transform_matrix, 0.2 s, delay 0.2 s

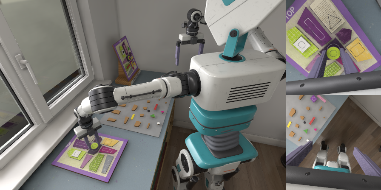R 370 40 1151, 0 0 -100, 0 -100 0, 128. L 159 666 810, 0 -1 -100, 47 -88 1, 41. Base. Camera -491 485 1590, 80 -14 -59, -21 -98 -4
right matrix: 1.000 -0.001 0.001 0.370 -0.001 -1.000 0.002 0.040 0.001 -0.002 -1.000 1.151; gripper: 0.128
left matrix: 0.883 0.469 0.005 0.159 0.469 -0.883 -0.006 0.666 0.002 0.008 -1.000 0.810; gripper: 0.041
base: 0.000 0.000 0.000

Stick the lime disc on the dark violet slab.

left matrix: 0.883 0.469 0.004 0.160 0.469 -0.883 -0.005 0.666 0.001 0.006 -1.000 0.806; gripper: 0.037
